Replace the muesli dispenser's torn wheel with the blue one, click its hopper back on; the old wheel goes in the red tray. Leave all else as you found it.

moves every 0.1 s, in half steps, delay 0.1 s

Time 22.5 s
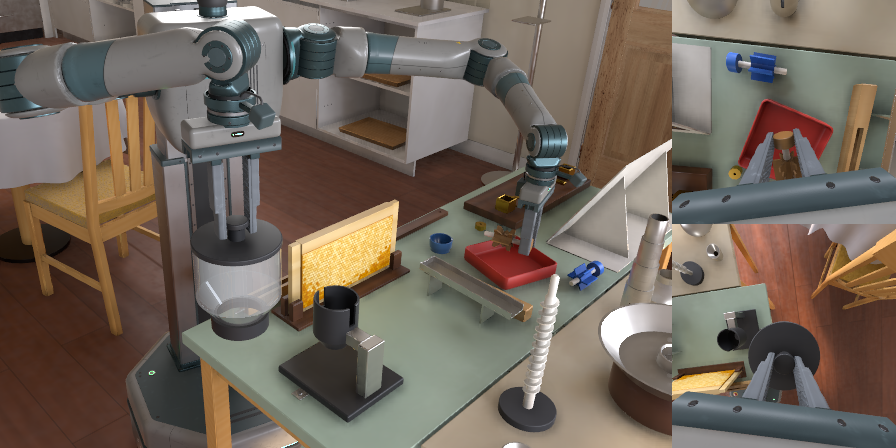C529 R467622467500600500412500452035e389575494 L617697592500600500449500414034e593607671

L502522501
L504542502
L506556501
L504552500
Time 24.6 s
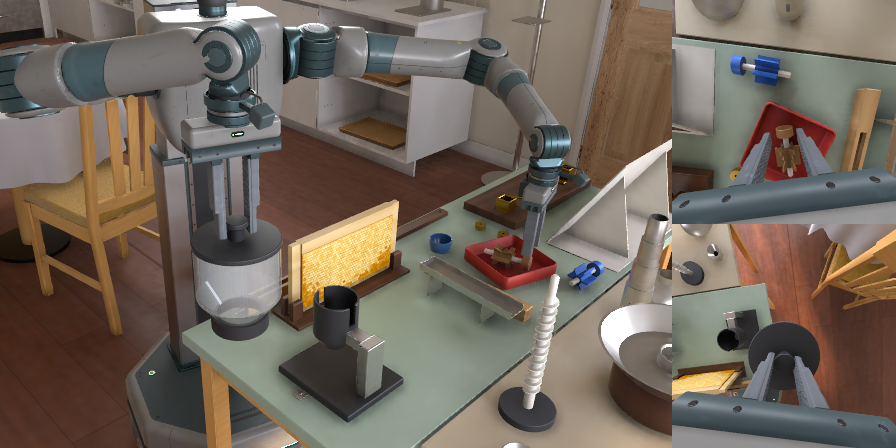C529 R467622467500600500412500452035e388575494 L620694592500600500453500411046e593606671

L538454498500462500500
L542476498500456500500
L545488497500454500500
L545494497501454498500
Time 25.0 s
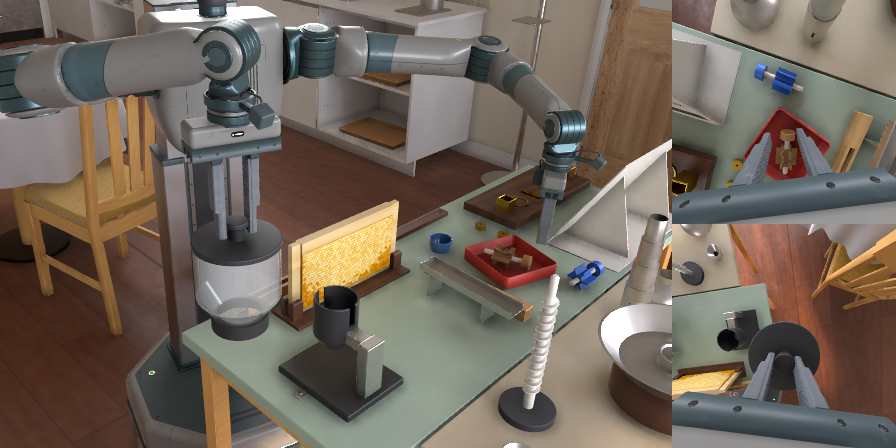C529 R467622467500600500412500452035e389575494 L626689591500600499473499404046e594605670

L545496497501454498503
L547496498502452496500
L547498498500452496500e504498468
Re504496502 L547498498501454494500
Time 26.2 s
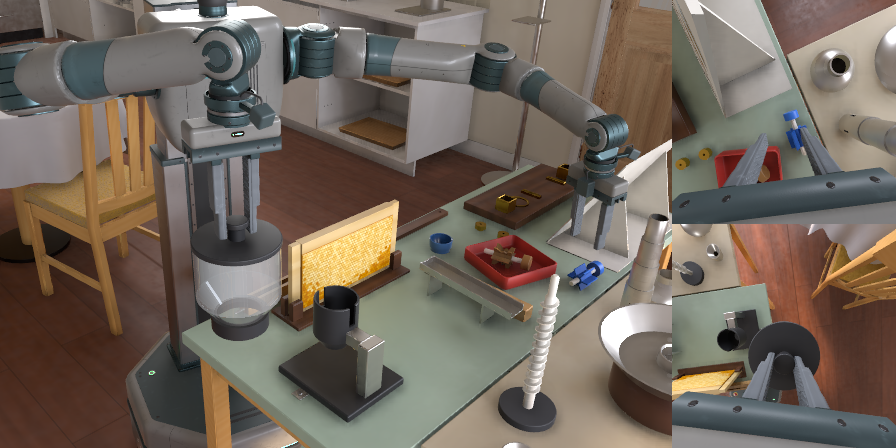C529 R467622467500600500412500452035e388574494 L652689590508599507556501417060e595606652

L529530502502472492500
L517538502501482494500
L507534499
L500522500
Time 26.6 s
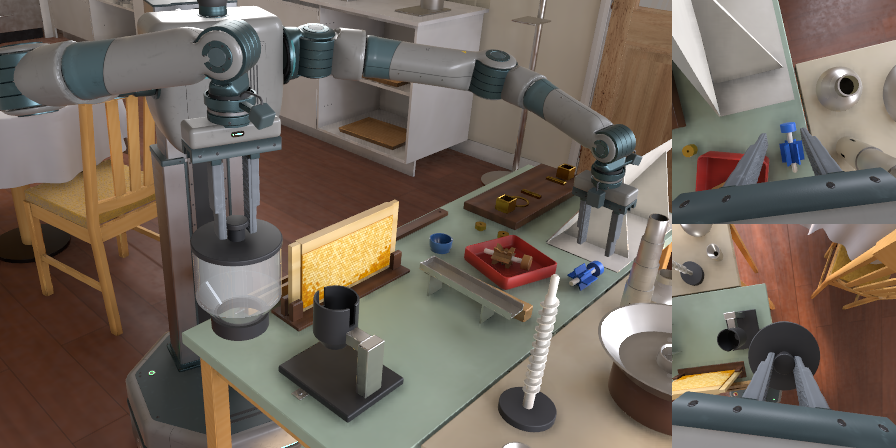C529 R467622467500600500412500452035e388574494 L656695590511599509566500425060e594609647

L497508501501498498500
hold
hold
hold
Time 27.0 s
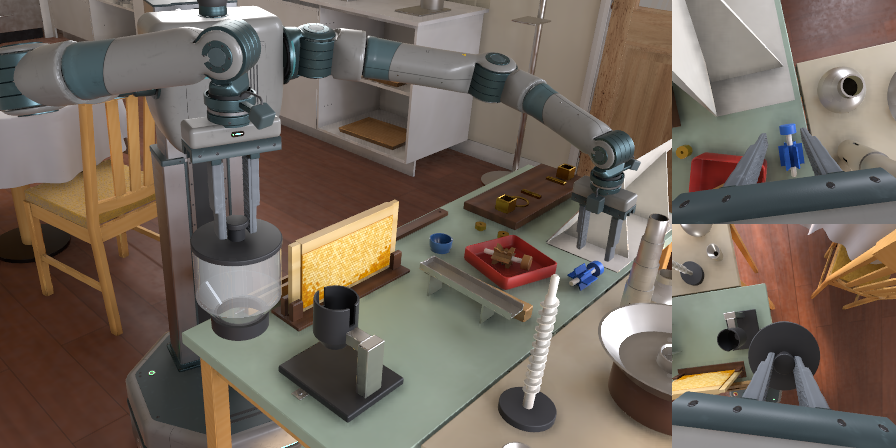C529 R467622467500600500412500452035e388574494 L656697590511599510567500426060e594610646

L502504501
L504514500
L509530500
L512542502500500500491
L512548504
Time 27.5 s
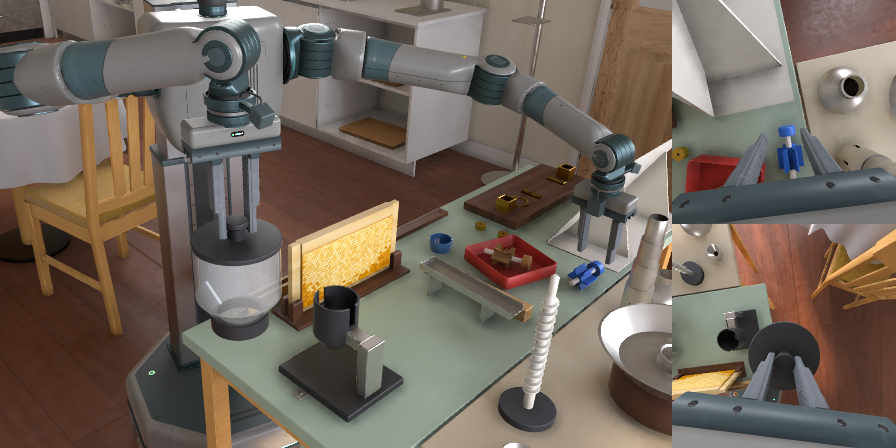C529 R467622467500600500412500452035e388574494 L658700590511599510567500425055e594613643

L507548504500500500497
L503540504
L501530503
hold
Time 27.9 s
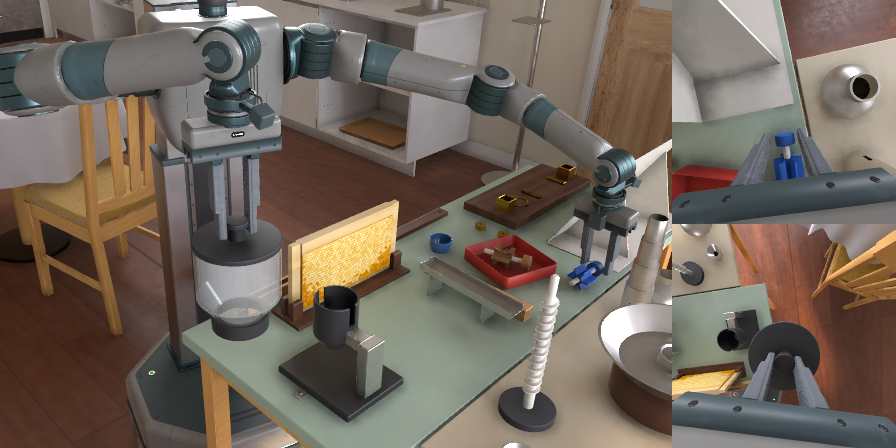C529 R467622467500600500412500452035e388574494 L659709590510599510567501426048e592617639

L498504504
hold
L496498503499500497460
L496496503499500497460
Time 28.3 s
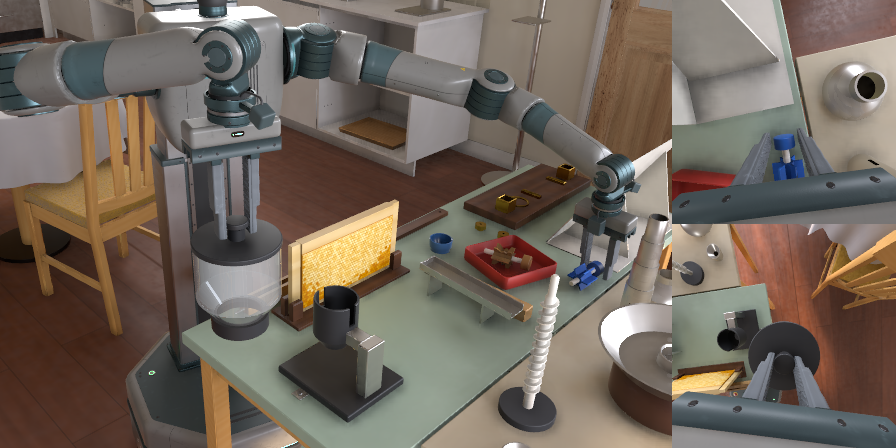C529 R467622467500600500412500452035e388574494 L660710590511599510567500426048e592618640

L496496503500500500460
L497496501500502500490
L497496501500502500490
L497496501500500500490
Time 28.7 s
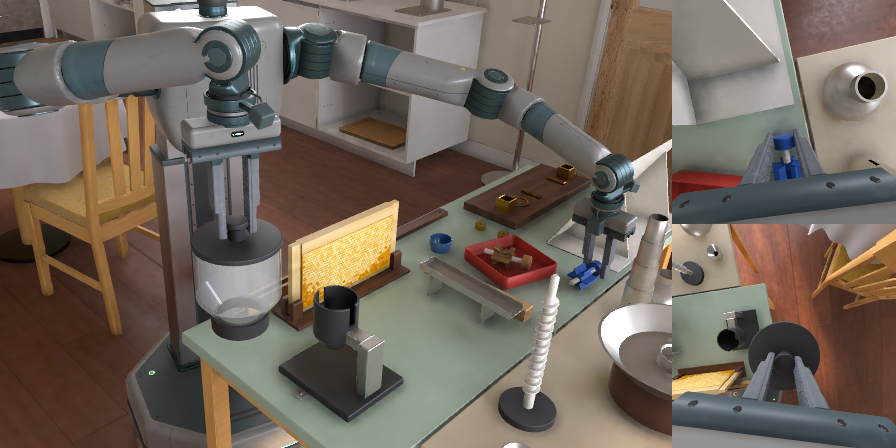C529 R467622467500600500412500452035e388574494 L660710590511599510566500425034e592618640

hold
hold
hold
hold
hold
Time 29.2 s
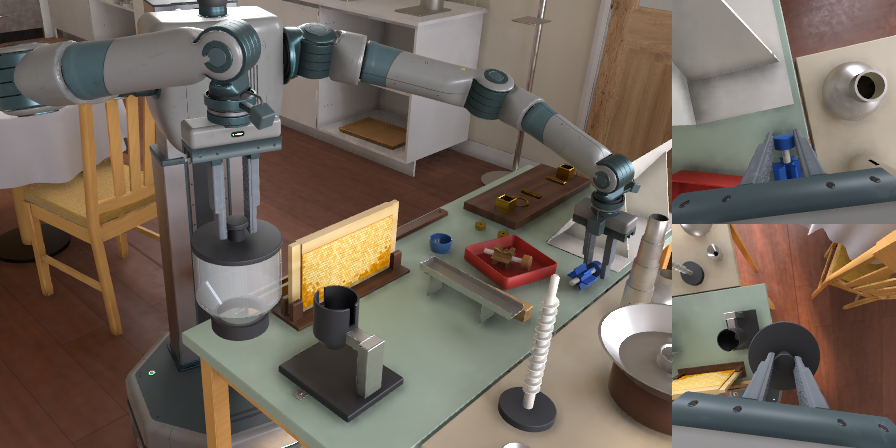C529 R467622467500600500412500452035e388574494 L660710590511599510567500425034e592618640

L496482500
L494466499
L490436497
L488412493
L488394493e507450513
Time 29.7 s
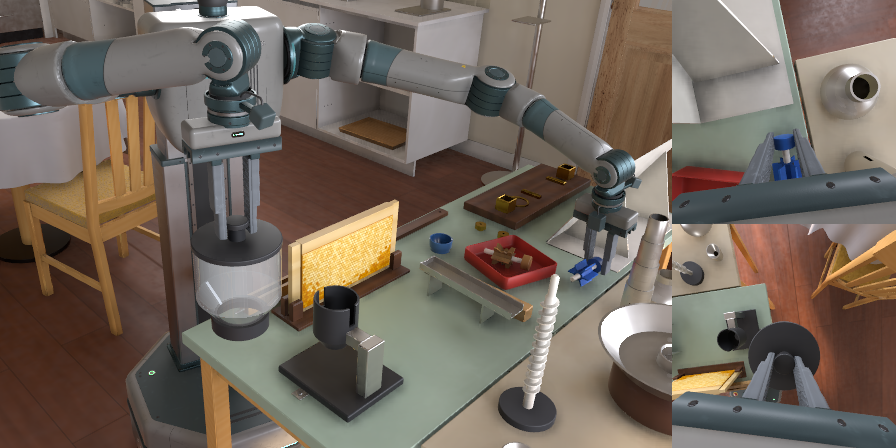C529 R467623467500600500412500452035e388574494 L659704590511599510567500425034e593614643

L487390495500504500500e508446511
L478406490499512502500
L466426486501524503500
L454450480503534504500
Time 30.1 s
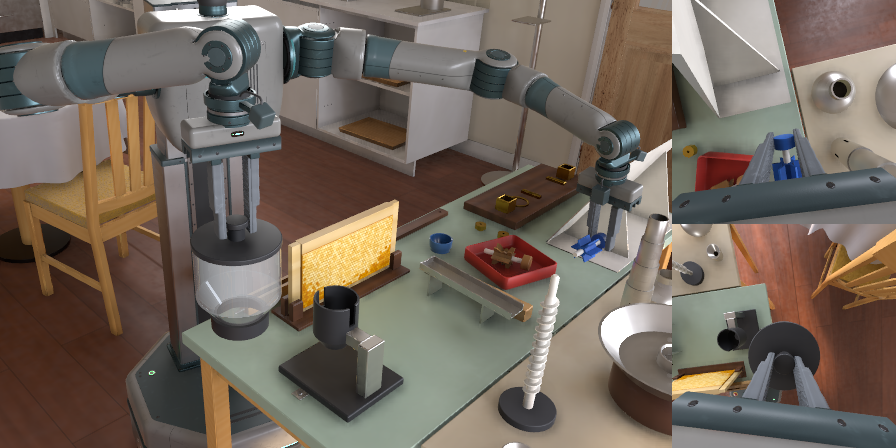C529 R467622467500600500412500452035e388574494 L657687588512599509563500423034e594605647

L445466475503542504500
L440478472503546504500
L439482470500548504500
L438486471502548505500
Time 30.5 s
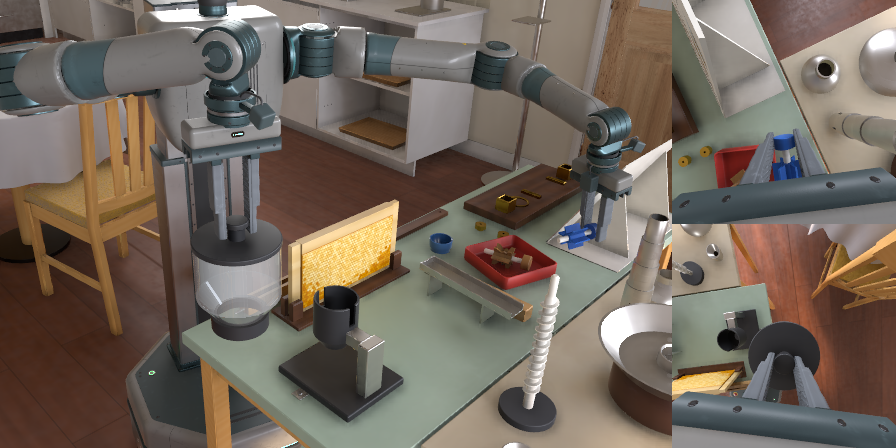C529 R467622467500600500412500452035e388574494 L648682584512599508542502409034e595603651

L438486471502548505500
L436488470502548505500
L436488470502548505500
L436488470502548505500
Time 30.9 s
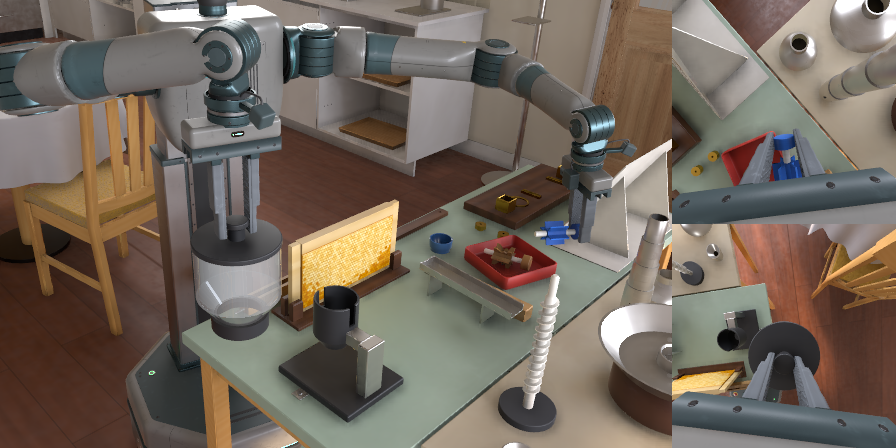C529 R467622467500600500412500452035e388574494 L638680578512599505515504401034e595603653

L438488471501548503500e501492489
L438486471501548503500
L438486471501548503500
L436486470502548505500
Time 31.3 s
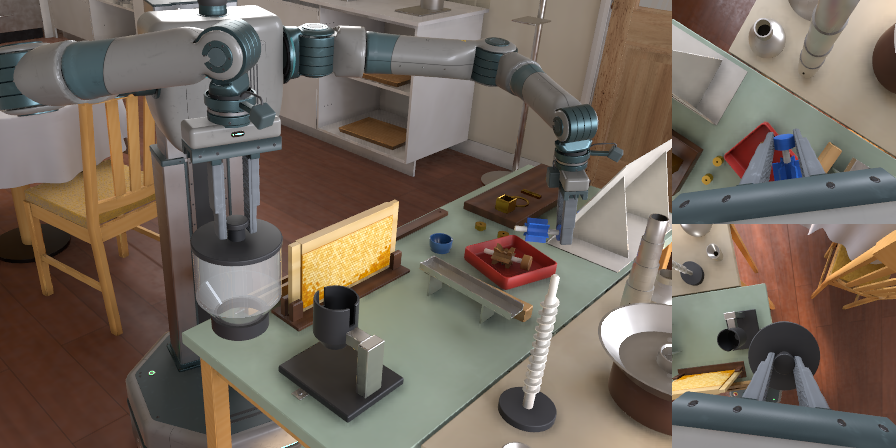C529 R467622467500600500412500452035e388574494 L628679573511599503486505401034e595602653

L436488470502548505500
L439488470502548505500
L438488471503548504500
L438488471503548504500
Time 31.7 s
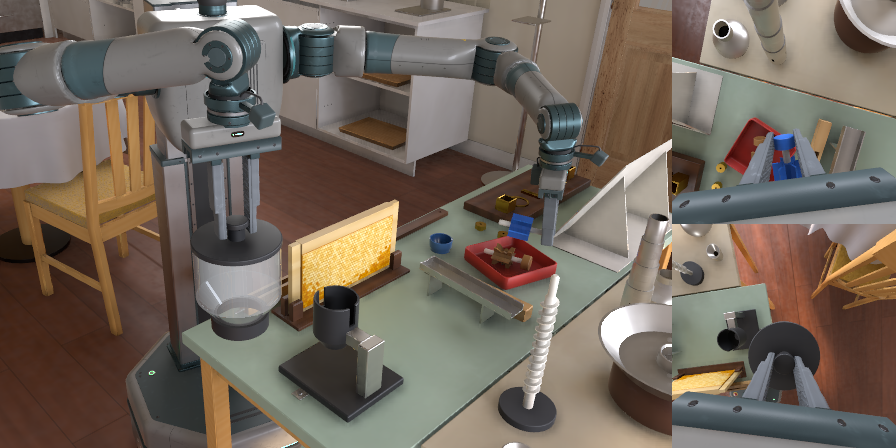C529 R467622467500600500412500452035e388574494 L618677568509600501458505409034e595601651

L438488471503548504500
L438486471502548505500e499494472
L438486471502548505500e499490472
L436486472502548505500
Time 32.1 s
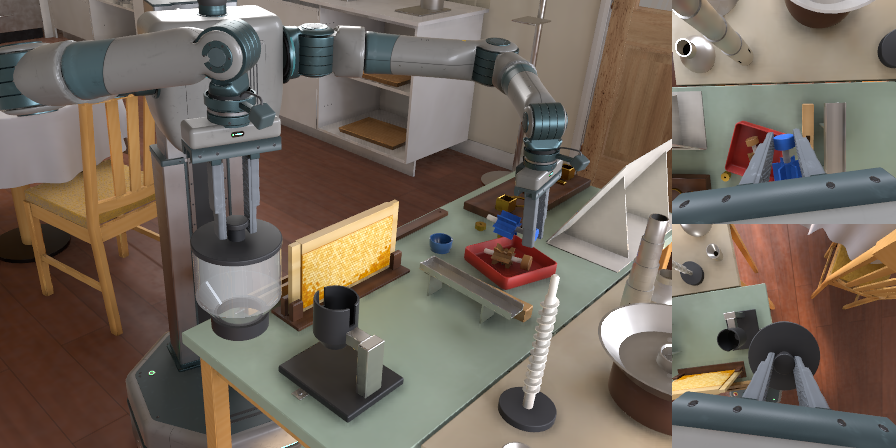C529 R467623467500600500412500452035e388574494 L609676563508600500437505423034e595601648

L437486473501548503500
L436488472503548504500
L438488471503548504500
L436488470502548505500
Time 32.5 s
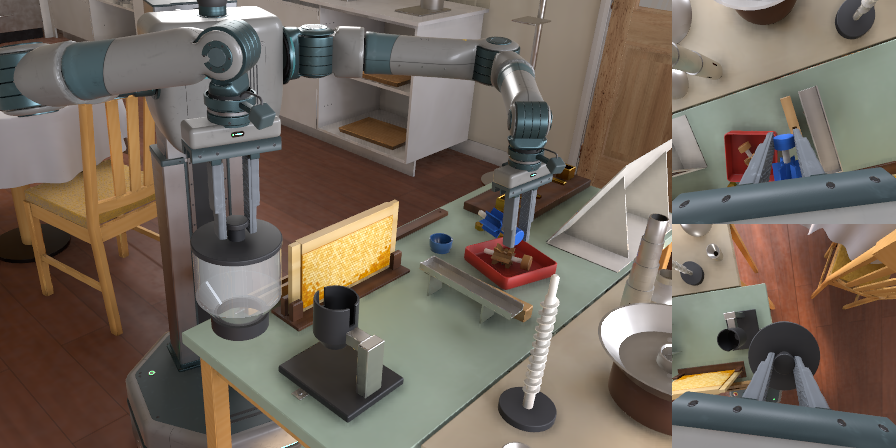C529 R467622467500600500412500452035e388574494 L597674558505600499415504447034e594600643

L438488471500548504500
L438488471500548504500
L441488475501544503500
L456490481501532503500
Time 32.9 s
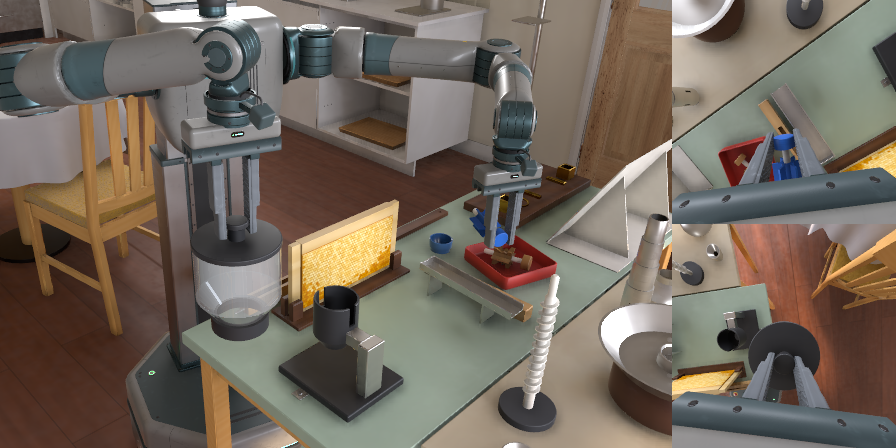C529 R467622467500600500412500452035e388574494 L587672552502600499404502473034e594600638

hold
hold
hold
hold
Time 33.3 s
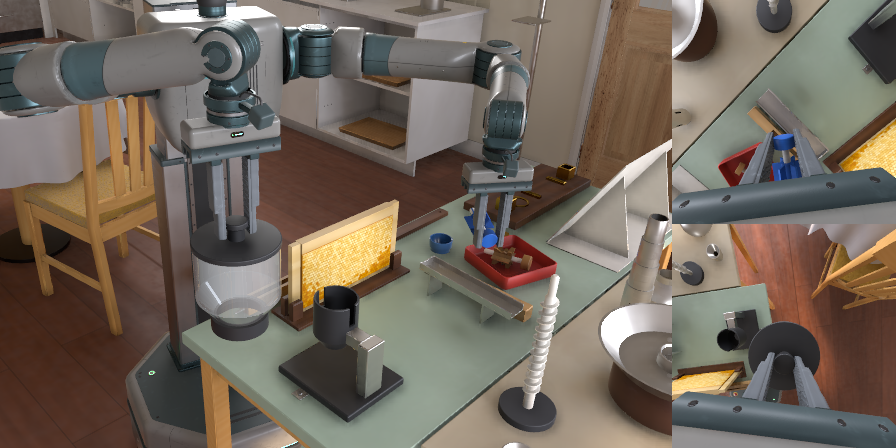C529 R467623467500600500412500452035e388574494 L583672550501600499401501484034e593600636

L479494493500516500500
L458492482500532500500e492494468
L442488473501544503500e491492461
L438488471501548503500e490492459
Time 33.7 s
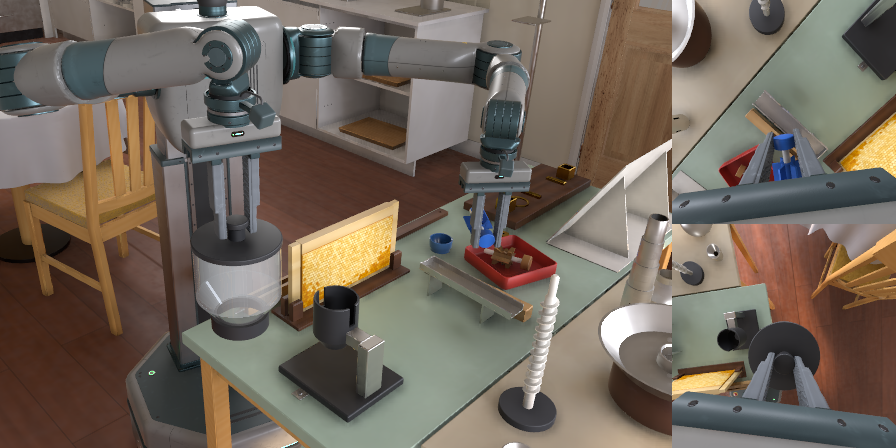C529 R467622467500600500412500452035e388574494 L580671549501600499400501491034e593600634

L437486473500548504500
L437486473500548504500
L437486473500548504500
L437488473500548504500
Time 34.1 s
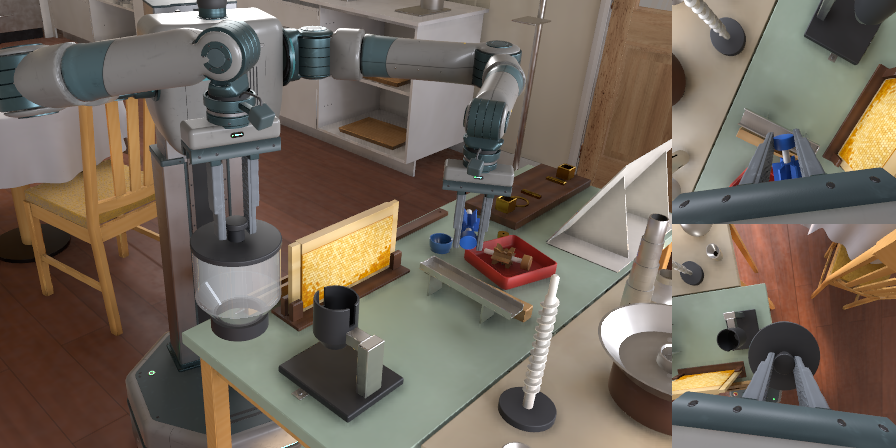C529 R467622467500600500412500452035e389575494 L569669544498600499403498523034e591598626

L437490473498548504500
L438488471498548504500
L438488471498548504500
L438488471498548504500
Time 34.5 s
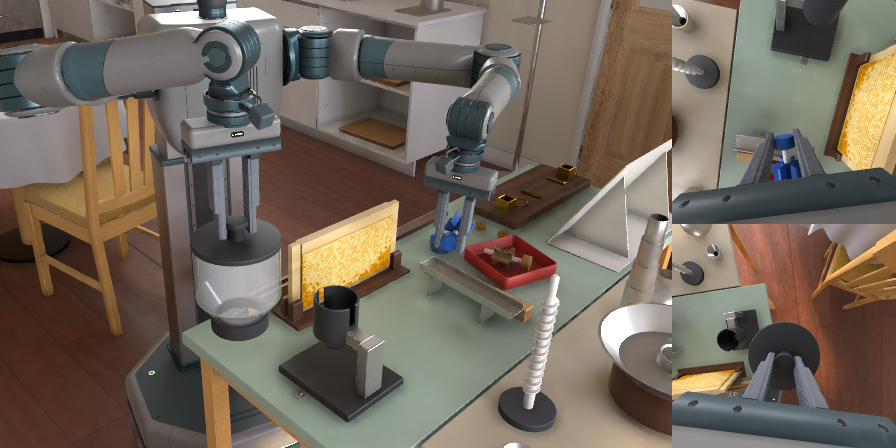C529 R467622467500600500412500452035e389575494 L558668538496600499413497550034e589598619

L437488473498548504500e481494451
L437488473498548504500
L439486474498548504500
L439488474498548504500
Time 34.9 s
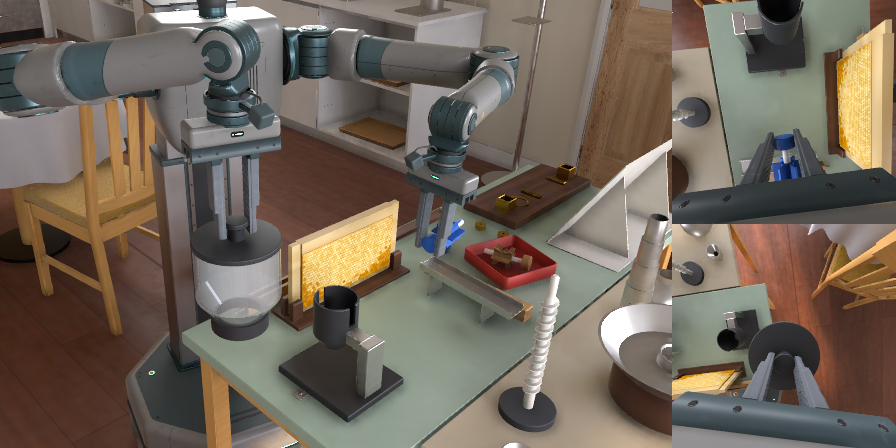C529 R467622467500600500412500452035e388574494 L549666534494600500429496570034e586597613

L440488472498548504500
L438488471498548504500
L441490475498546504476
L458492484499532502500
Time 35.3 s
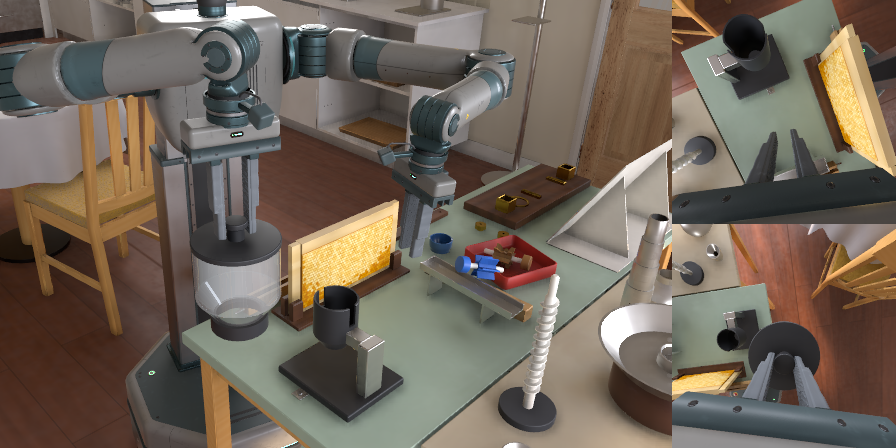C529 R467623467500600500412500452035e388574494 L538664528492600501455495589024e581598603

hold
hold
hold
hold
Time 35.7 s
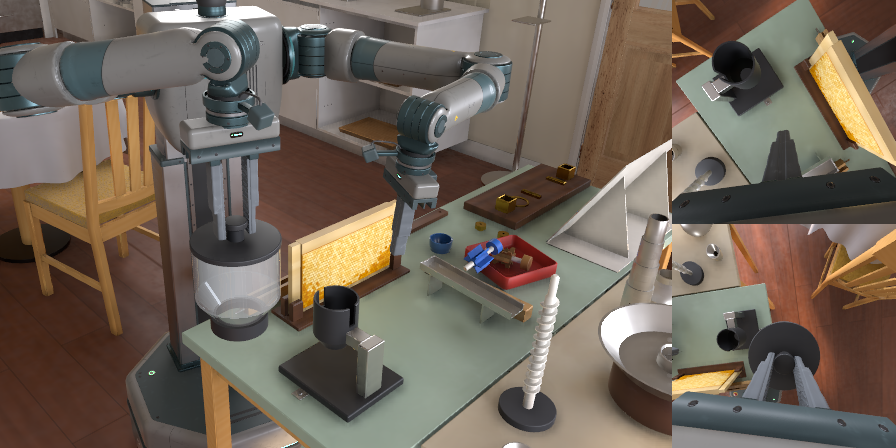C529 R467623467500600500412500452035e388574494 L534664527491600502465495593000e580598601

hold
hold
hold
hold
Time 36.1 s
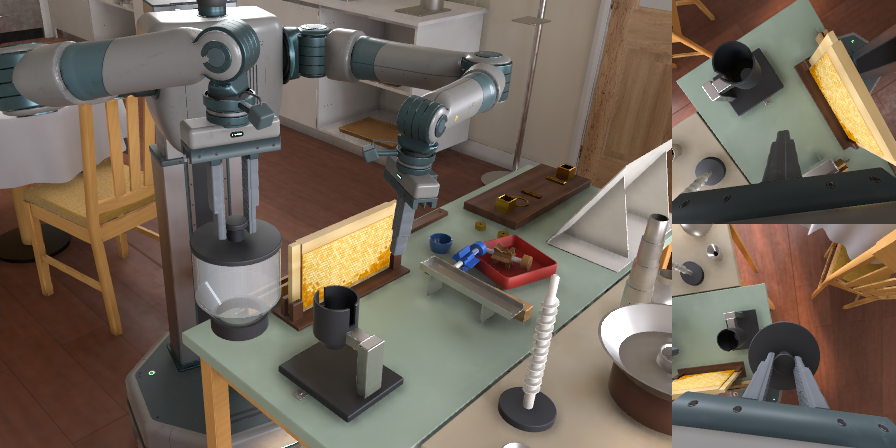C529 R467623467500600500412500452035e388574494 L534664527491600502465495593000e580598601

L502500508500492500500
L509502514501482498500
L520506527501464498500
L530508537502448496500
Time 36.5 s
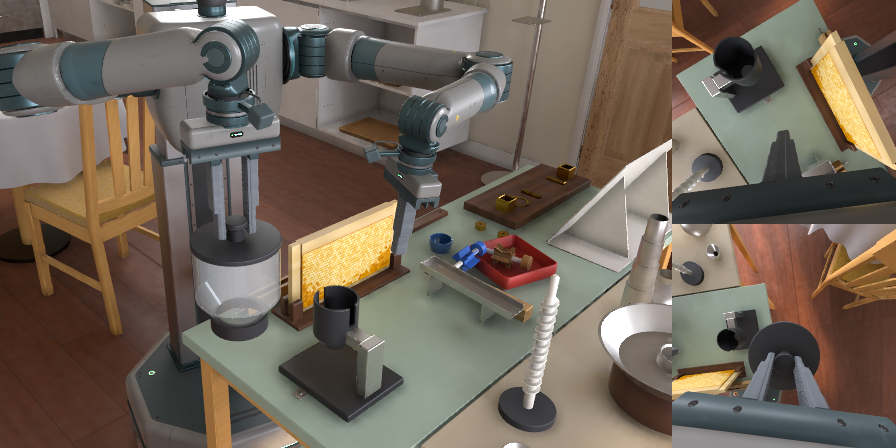C529 R467623467500600500412500452035e388574494 L535664528492600502456495590000e581598603

L540510549502432496500
L544512553502422496500
L548514555502418496500e527502560
L547514557504416497500
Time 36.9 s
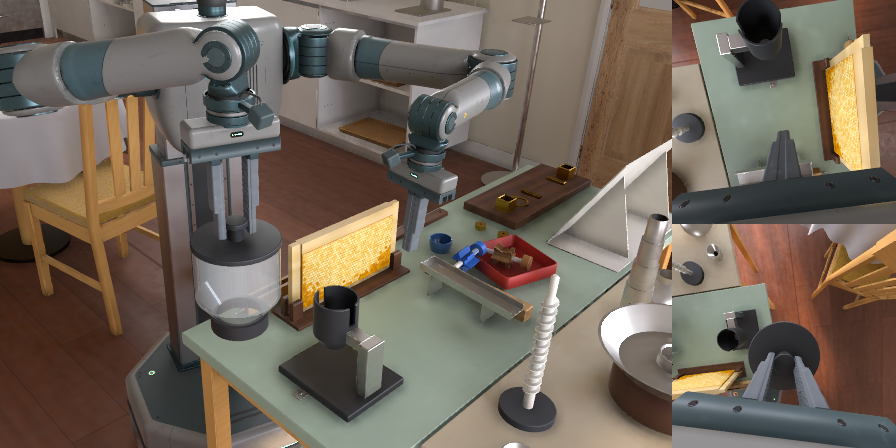C529 R467622467500600500412500452035e388574494 L542666536493600500426495567000e585599610

L548514558504416497500
L548514558504416497500
L548514558504416497500
L547514557505416496500
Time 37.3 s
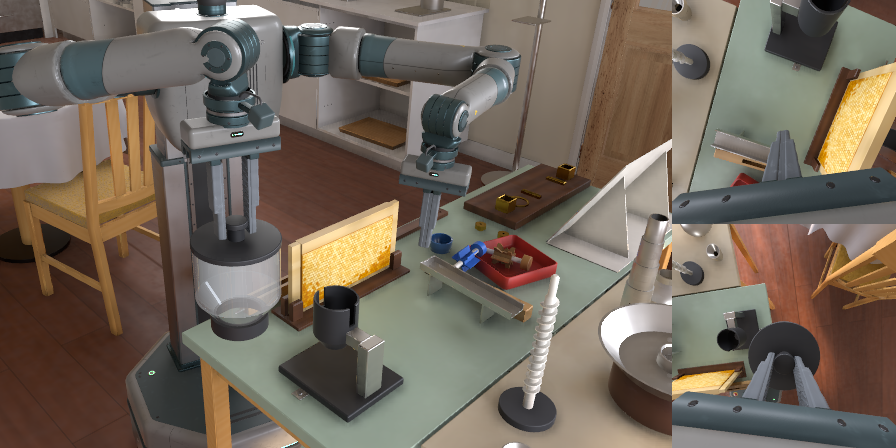C529 R467623467500600500412500452035e388574494 L550669545495600499403496524000e590599622

L548514558505416496500e515502556
L546514559505416496510e514500555
L547514560505416496507
L546514559506416497500
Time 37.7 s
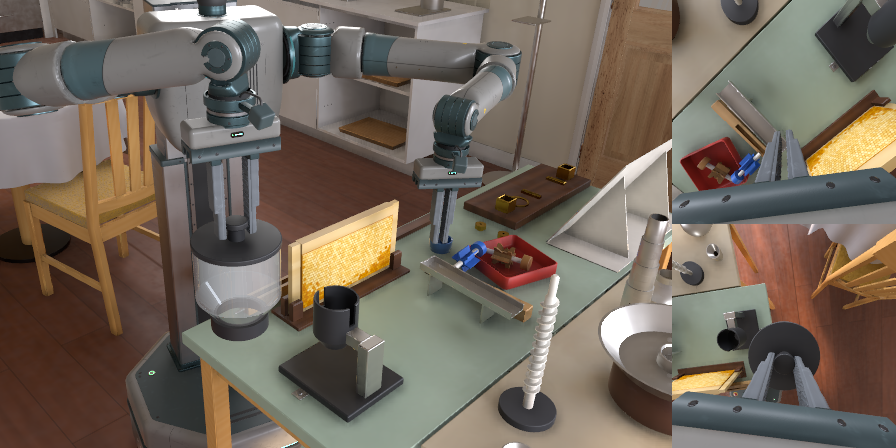C529 R467623467500600500412500452035e388574494 L560672556498600500405498468004e593600635

L547514560509416496506
L547514560511416497512
L546512561513416498500
L545512560513418498508e504500539
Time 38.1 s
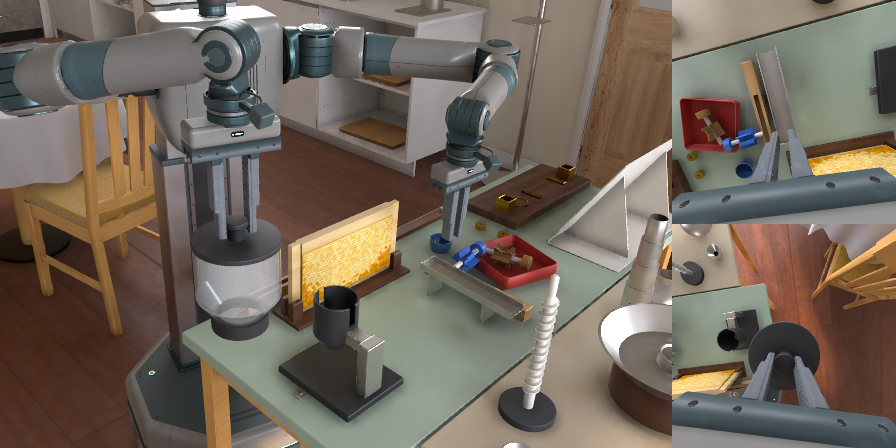C529 R467622467500600500412500452035e388574494 L568675566499600505433503426016e594601644

L543512559515418497500
L542512561515418497509
L542512561517418498500
L542514561516418500508
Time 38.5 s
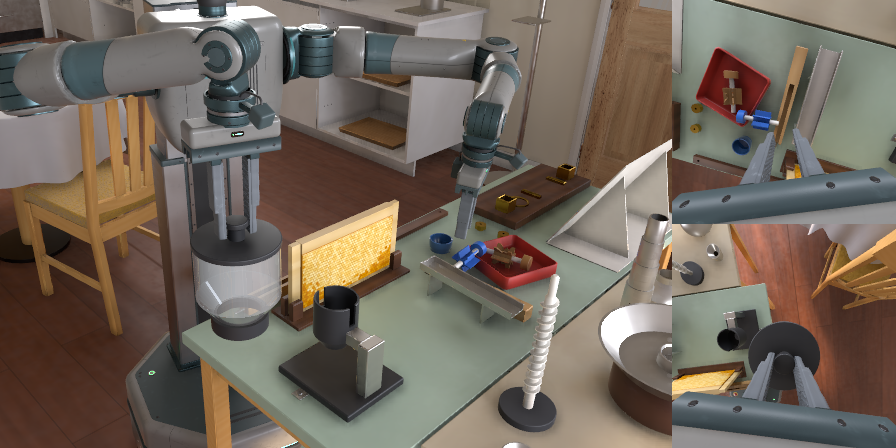C529 R467622467500600500412500452035e388574494 L576678576496599512475511404033e595601651

L543514559516418500500
L541512558516418500509
L541512559517418498500
L539512558515418497508e499500536
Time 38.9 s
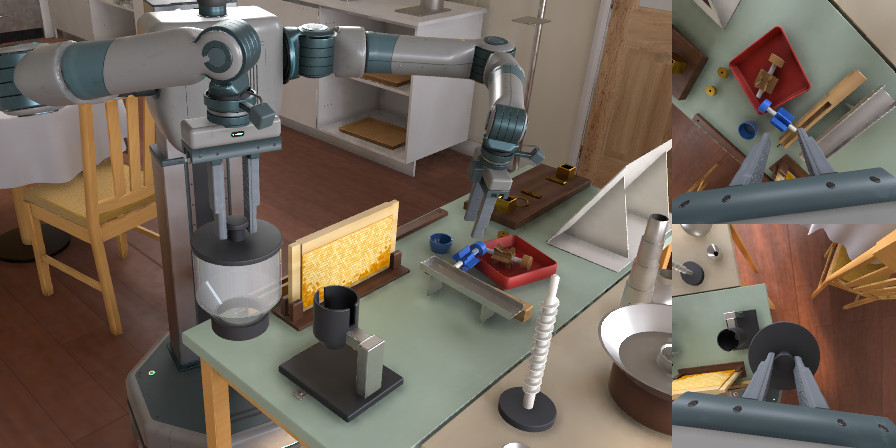C529 R467622467500600500412500452035e388574494 L584680586488598518524521405050e595603659

L539512558515418497500e498498538
L537514554514422499504
L533526545512434499500
L525542534510450499500
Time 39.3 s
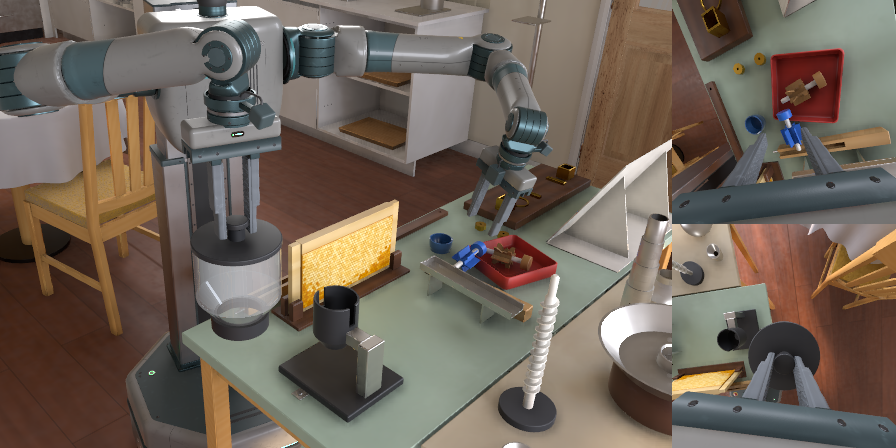C529 R467622467500600500412500452035e388574494 L591683595480596519563528428062e594603666

L514546521507470499500
L504540509
L499524502
hold
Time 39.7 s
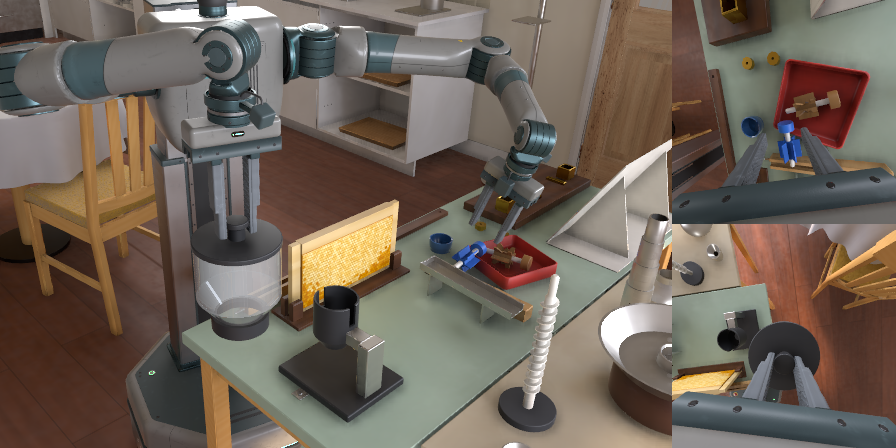C529 R467623467500600500412500452035e388574494 L593691598477595520572530438062e594605666

L497502501
hold
hold
hold
L496506503500500500495
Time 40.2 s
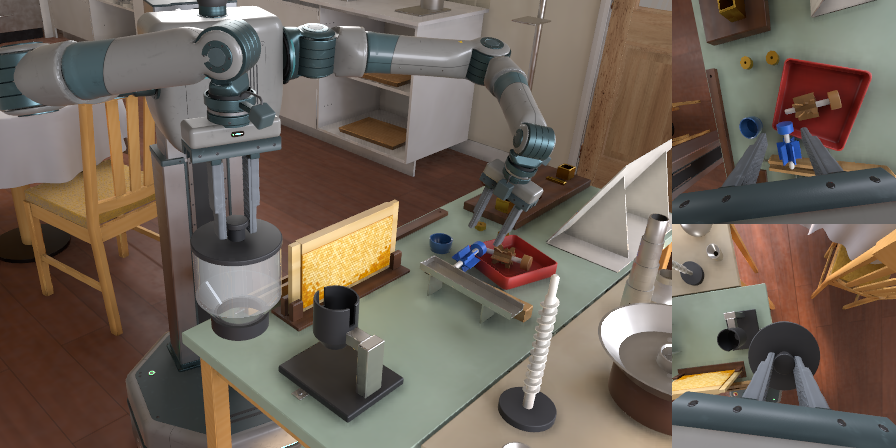C529 R467622467500600500412500452035e388574494 L593691598477595519572530438062e594605666

L495516504503500504487
L494532508504500505500
L493544510504500505500
L489548512503498504500
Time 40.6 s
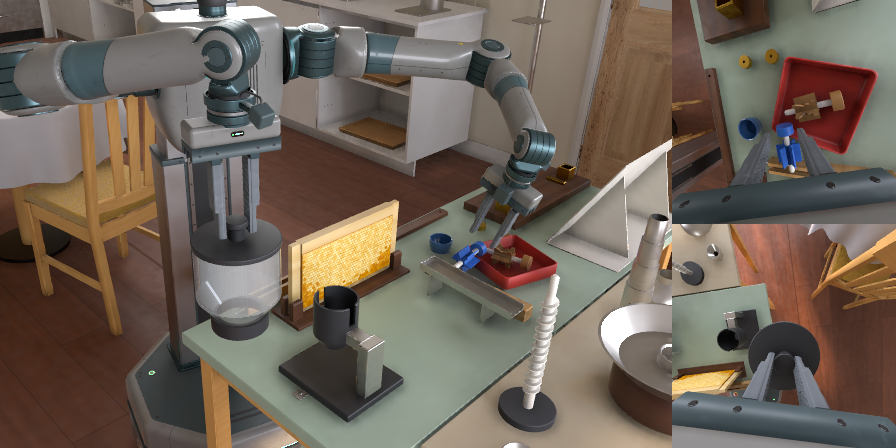C529 R467622467500600500412500452035e388574494 L592696599475594521572533438049e594607665

L487544511501498503496
L487536511
L488528509500500500500
hold
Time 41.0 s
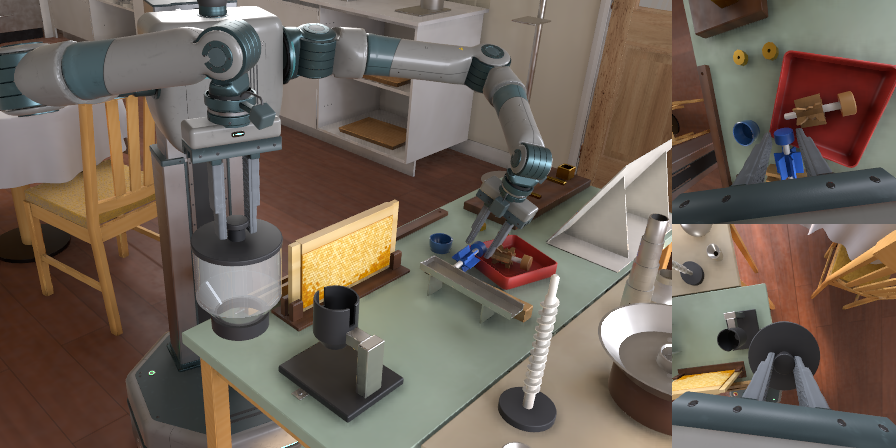C529 R467622467500600500412500452035e388574494 L590703600474594522572534439045e594610665

L495508504
hold
L499498502500500500460
L497498501500500500460
